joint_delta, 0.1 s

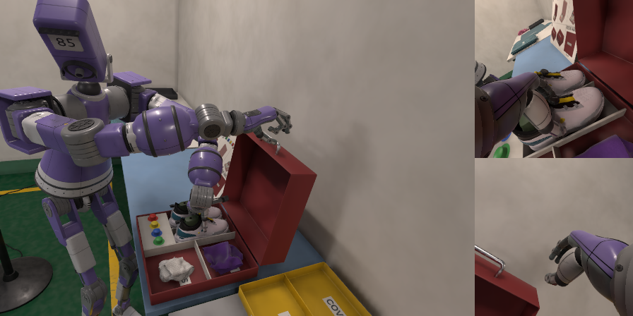R joints 112 9 -78 55 108 -19 -21, 683 150 510, 46 59 -67, 39 54 75, 30, tips 15 24 125, 24 70 125, 6 70 125, -10 40 66. L joints 100 15 -118 73 100 -97 -156, 436 147 78, 8 11 -99, 81 -58 0, 69, tips 15 -5 124, 21 -90 125, 3 -88 125, -12 -89 122. Torso joints 494. Base. Camera 961 -596 806, -43 79 -44, 85 52 10

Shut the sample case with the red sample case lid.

R501500499501500500502500t500500500i500501500m500500500r500500500 L540519516544519470516498t500500500i500502500m500501500r500501500 B500500500
